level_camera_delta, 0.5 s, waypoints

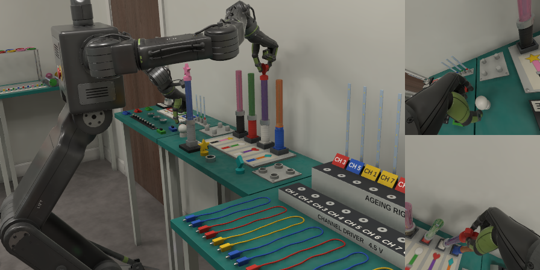R 201 301 1664, 0 100 0, 91 0 40, 5, tips 14 32 123, 16 58 124, 7 45 62, -10 43 57, -22 42 52. L -112 527 1869, 0 100 0, -58 0 -81, 33, tips 15 -14 124, 15 -80 125, 6 -43 74, -10 -40 66, -22 -39 59. Base. Camera 1352, -2 31 95, 100 6 0

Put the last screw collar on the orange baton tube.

R466465483508503503524t501484501i499518501m500499509r500498507l501498503 L500500500500500500499t500500500m500500500r500500499l500500500 B500500500
